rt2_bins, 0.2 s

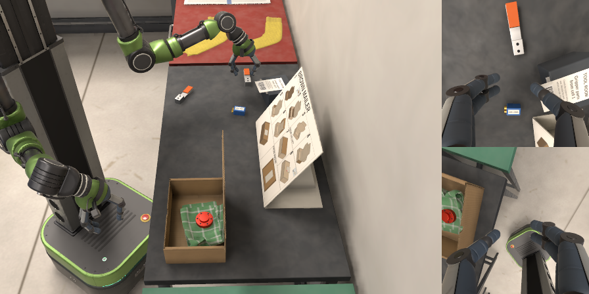R 481 -253 153, 17 4 -98, -49 -87 -12, 50, tips 0 -34 146, 12 33 147, -12 32 146. L 379 613 109, 2 6 -100, 93 36 4, 50, tips 0 34 145, 12 -33 146, -12 -33 147. Base. Camera 1150 -641 1151, -41 57 -71, 82 57 -1

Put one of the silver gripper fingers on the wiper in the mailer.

0 128 128 128 128 128 128 153 128 128 128 128 128 128 128 128 128 124 152 114 121 129 147 154 128 128 128 128 128 128 128 128 128 128 128 128
